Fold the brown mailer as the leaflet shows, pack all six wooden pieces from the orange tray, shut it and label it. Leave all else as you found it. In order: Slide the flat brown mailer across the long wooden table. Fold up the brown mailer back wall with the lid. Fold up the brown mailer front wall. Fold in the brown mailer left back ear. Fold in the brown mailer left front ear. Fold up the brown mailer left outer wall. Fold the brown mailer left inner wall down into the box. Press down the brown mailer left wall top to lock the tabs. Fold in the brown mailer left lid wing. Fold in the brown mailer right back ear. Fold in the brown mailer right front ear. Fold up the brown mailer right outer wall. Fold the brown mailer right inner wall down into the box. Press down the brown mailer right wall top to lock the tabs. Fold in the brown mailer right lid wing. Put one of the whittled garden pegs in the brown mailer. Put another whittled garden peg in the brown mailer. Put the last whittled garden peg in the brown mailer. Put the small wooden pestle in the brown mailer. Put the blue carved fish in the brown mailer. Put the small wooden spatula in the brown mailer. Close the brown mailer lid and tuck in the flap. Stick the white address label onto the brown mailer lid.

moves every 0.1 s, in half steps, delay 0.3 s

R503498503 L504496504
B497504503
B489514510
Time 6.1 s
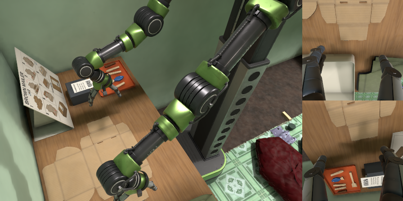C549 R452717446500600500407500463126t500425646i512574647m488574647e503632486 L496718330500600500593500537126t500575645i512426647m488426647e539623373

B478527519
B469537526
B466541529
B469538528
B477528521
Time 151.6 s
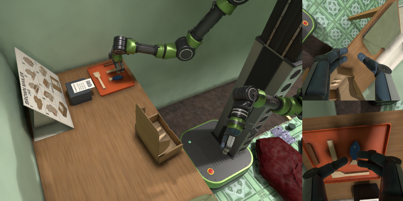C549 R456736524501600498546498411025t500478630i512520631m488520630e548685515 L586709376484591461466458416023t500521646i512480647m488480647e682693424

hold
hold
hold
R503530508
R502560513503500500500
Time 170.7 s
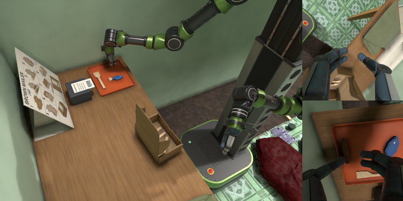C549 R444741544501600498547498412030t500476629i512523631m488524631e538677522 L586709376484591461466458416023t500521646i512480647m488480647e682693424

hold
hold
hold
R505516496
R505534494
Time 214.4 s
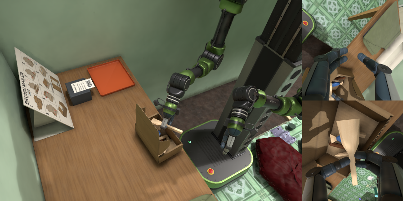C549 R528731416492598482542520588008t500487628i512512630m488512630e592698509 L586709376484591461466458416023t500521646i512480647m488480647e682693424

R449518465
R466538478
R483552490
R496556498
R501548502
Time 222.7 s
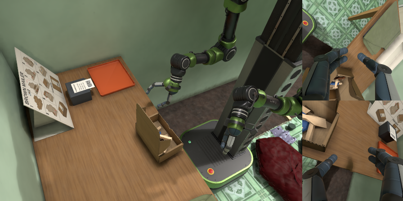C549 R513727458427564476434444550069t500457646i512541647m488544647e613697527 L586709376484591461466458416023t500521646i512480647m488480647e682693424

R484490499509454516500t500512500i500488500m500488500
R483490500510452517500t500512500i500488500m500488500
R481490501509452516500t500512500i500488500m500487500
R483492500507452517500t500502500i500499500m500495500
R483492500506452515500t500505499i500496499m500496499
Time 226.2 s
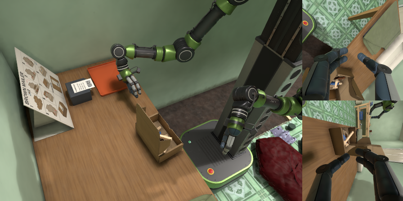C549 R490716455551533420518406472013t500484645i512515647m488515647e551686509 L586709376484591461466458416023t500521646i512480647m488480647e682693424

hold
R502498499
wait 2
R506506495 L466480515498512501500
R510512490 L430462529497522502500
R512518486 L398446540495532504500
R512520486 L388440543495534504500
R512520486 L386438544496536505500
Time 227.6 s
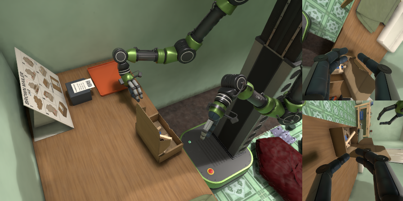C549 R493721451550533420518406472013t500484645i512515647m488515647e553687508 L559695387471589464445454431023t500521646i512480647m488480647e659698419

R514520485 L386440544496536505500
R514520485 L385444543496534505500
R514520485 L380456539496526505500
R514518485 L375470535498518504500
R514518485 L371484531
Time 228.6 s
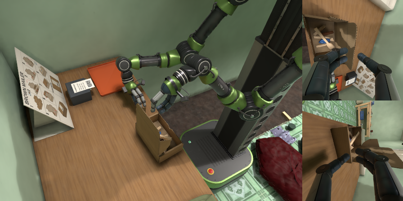C549 R497730445550533420518406472013t500484645i512515647m488515647e556688506 L509679403457586472428449454023t500521646i512480647m488480647e615692422

hold
L502500499500500500500
L502500499
R507502492 L499508498
R515508479 L499522496498500501500
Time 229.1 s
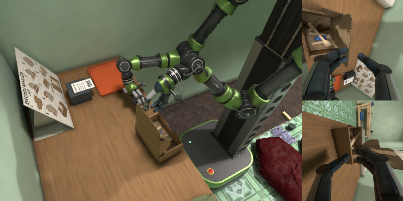C549 R498730445551533421518406472013t500484645i512515647m488515647e556688506 L507679403456586472428448454023t500521646i512480647m488480647e614692422

R525514467 L496538495
R528518460 L498546494
R527516463 L496546495498500501500
R520512470501502502500 L499544496
R516508478 L500542500
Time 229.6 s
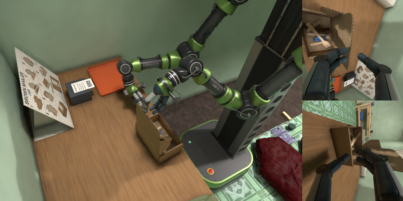C549 R500732441551533421518406472013t500484645i512515647m488515647e557689505 L506684403456585472428448454023t500521646i512480647m488480647e616692422

R513508483 L503540500498500504500
R510510487500500500500 L503536500
R508514491 L503532500496502505500
R505516496 L503532500496500505500
R504518499 L503530500496500505500
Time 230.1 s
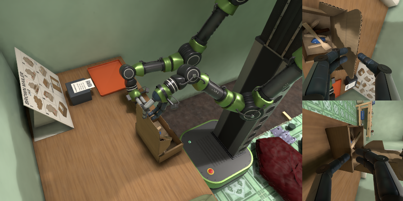C549 R503735436551534421518406472013t500484645i512515647m488515647e560689503 L506693402455584471429446455023t500521646i512480647m488480647e621694421

R503518500 L503532500498500507500
R503518500 L502530499496500505500
R503516500 L502524499496500505500
L502516499
Ri500496499m500496499
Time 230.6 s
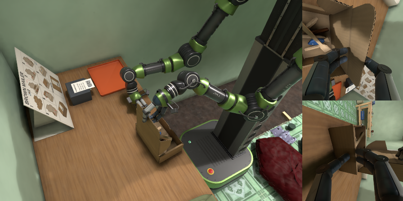C549 R503738435551533421518406472015t500484645i512516647m488516647e559689503 L506699402452582469431443456023t500521646i512480647m488480647e625695421

Ri500494498
Ri500493498m500493498
Ri500492498m500492498
Ri500491498m500491498
Ri500490497m500490497
Ri500489497m500489497 L502498499
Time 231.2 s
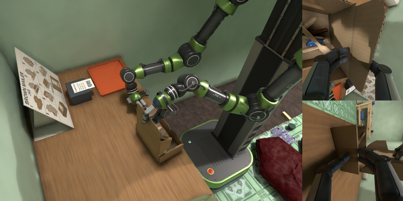C549 R503739435551533420518406472018t500484645i512519647m488519647e559689503 L506701402451581468432441456023t500521646i512480647m488480647e626696421

Ri500488497m500489497 L500496497
Ri500488497m500488497
Ri500487496
Rm500487496
Ri500487496
Ri500486496m500487496
Rm500486496
R504510499i500486495
R504512499i500486495m500486495
Ri500486495
Ri500485495m500485495 L500500500
hold
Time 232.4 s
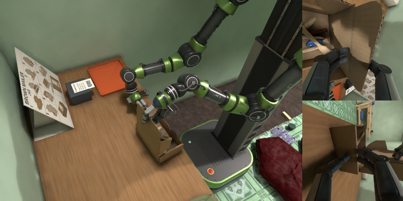C549 R503739435551533420518405473015t500484645i512517647m488517647e558689503 L506701402451581468432441456023t500521646i512480647m488480647e626696421

R504514499
Ri500484494
Rm500484494
Ri500483494
hold
Rm500483494
Ri500482493
Rm500483493 L502502499494500509500
Rm500482493 L503502500483500527500
Ri500481493 L507506502472498543500
L509506506466494552500
R504512499m500482493 L512506509463494555500
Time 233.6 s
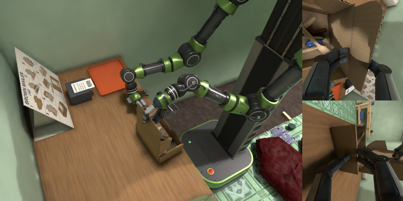C549 R503739435551532420518405473015t500484645i512517647m488516647e558689503 L506701402447578466434437458023t500521646i512480647m488480647e628696421

Ri500481492 L513506510463496555500
Ri500481492m500482493 L513506510462502556500
Ri500481492m500482493 L514506509460506557500t500499499
Rm500482493 L512506509460508557500t500498499
Ri500481493m500482493 L512506509458506558500
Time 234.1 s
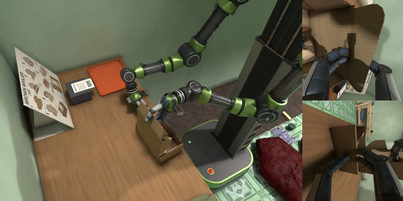C549 R503738435551532420518405473014t500484645i512515647m488515647e558689503 L508701403427545449464411474025t500522646i512480647m488479646e640698421

L508508507462504556500t500497499m500502500
L501512504465504551500m500503500
L493514500472502543500t500497499
L486520495479502533500t500497499m500503500
L483522490487500522500t500496499m500502500
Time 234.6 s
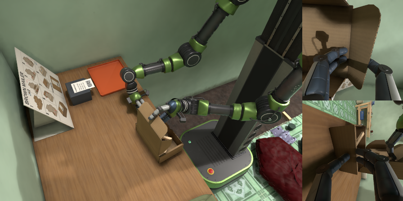C549 R503738435551533420518405473013t500484645i512515646m488515646e558689503 L510702404416501446499400499026t500522646i512480647m488479647e639698421

L481526487491500514500i500499500
L482528489494500509500
L484530489m500498501
L488532491i500497501m500497501
L491534492t500495499
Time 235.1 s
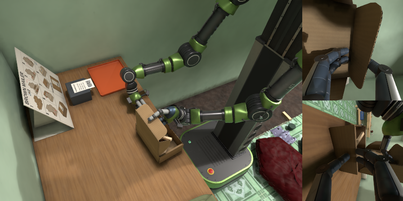C549 R503738435551533420518405473013t500484645i512515646m488515646e558689503 L507706403417482447515402509021t500522645i512483646m488483646e628696422

L495532494i500496501m500496501
Lt500491498m500495501
Lt500489497i500495501
Lt500488497i500494502m500494502
Lt500487497m500494502
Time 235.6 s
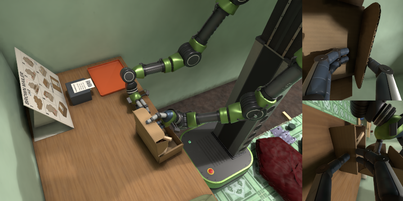C549 R503738435551533420518405473013t500484645i512515646m488515646e558689503 L505710402417480448517402510026t500526647i512483646m488483646e622694422

Lt500486496i500494502m500493502
Li500493502m500493502
L500506497t500493496i500487502m500486501
L504490499502500496500t500495496i500484502m500483501
L511470504504500492500t500496496i500485501m500484500
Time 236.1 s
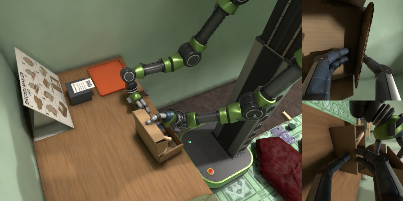C549 R503738435551533420518405473013t500484645i512515646m488515646e558689503 L505710402417480448517402510024t500524647i512482646m488482646e622694422

L519454509507498490500t500497498i500488501m500489501
L529446516509498486500t500499498i500493500
Rm500483494 L541446525511500482500t500499500i500500499m500500499
R503514500 L550450530516498478500t500496500i500510498m500509498
L551454532523494471500t500490498i500517497m500516497
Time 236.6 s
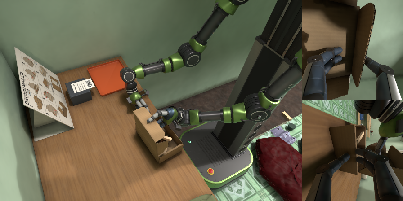C549 R503738435551532420518405473013t500484645i512515646m488515646e558689503 L508705403416487447511401507040t500522643i512465647m488465647e631697422

L546456528529488466500t500484494i500521495m500520496
L537456527532488459500t500510503i500500501m500501501
L533458525534494455500m500495502
L532460523532506452500t500516505
L530462520527514455500
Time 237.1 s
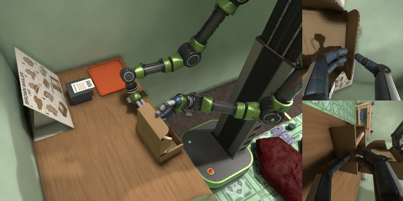C549 R503738435551532420518405473013t500484645i512515646m488515647e558689503 L517696409419513442490401491013t500512641i512483644m488481644e646699420

L521474515517514470500
L510484507
L503496500504504495500
R503514500
hold
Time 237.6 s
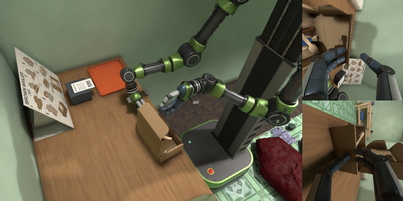C549 R503738435551533420518405473013t500484645i512514646m488514647e558689503 L522690413424543451464410476037t500527646i512474647m488474646e652699419

hold
Ri500482493 L491494494509496488500
L478486487521490475500
L467478479529492461500
Rm500484493 L461474477532498452500
L459478475534506448500
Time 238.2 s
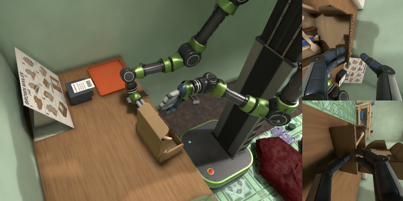C549 R503738435551533420518405473013t500484645i512514646m488514647e558689503 L522690412426547452461412474037t500528646i512474647m488474646e649699420

L459482475534510448500
Ri500483493 L461492477535508447500
L461498477535506447500
Rm500485494 L461502477535502447500
L462506476535502447500
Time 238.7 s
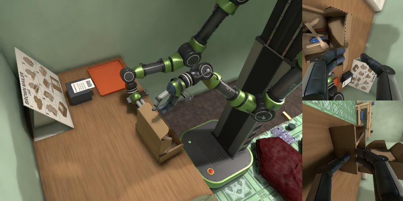C549 R503738435551533420518405473013t500484645i512514646m488514646e558689503 L515687408447577465436437457037t500528646i512473647m488474646e627696423

L469514478535502447500
L477524482535502447500
L483532487535500447500
L487536490535500447500
L498536497532500452500
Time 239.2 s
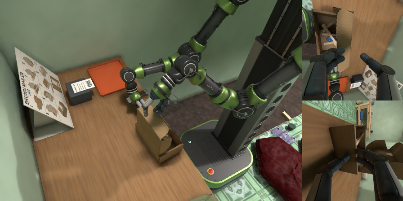C549 R503738435551533420518405473013t500484645i512514647m488514646e558689503 L508689404480597487418476448037t500528646i512473647m488474646e603686419

L512536506529500459500
L527534517522500469500
L539532523517500475500
Rm500485494 L546530528511500482500
L548532532509500486500
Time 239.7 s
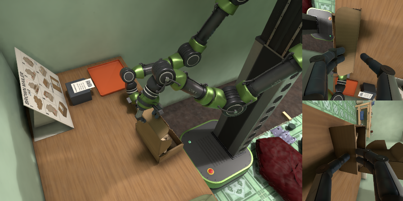C549 R503738435551533420518405473013t500484645i512515647m488515646e558689503 L508696404514599509417517447037t500528646i512474647m488474646e590678414

L549534533505500494500
L548536532500500503500
Ri500484493 L548540532494500509500
L548542532489500516500
L548544532482500526500
